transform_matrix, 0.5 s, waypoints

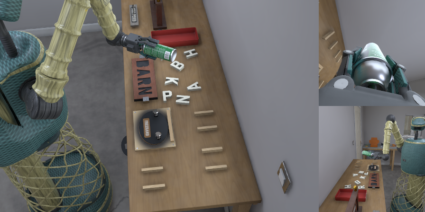R 647 -167 323, 52 -86 0, 1 0 100, 64. Camera 6 -1323 1470, 31 56 -77, 85 -53 -4
matrix: 0.855 0.005 0.518 0.647 0.518 -0.001 -0.855 -0.167 -0.004 1.000 -0.003 0.323; gripper: 0.064

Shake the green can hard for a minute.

matrix: 0.858 0.006 0.514 0.686 0.514 -0.001 -0.858 -0.234 -0.004 1.000 -0.004 0.321; gripper: 0.054
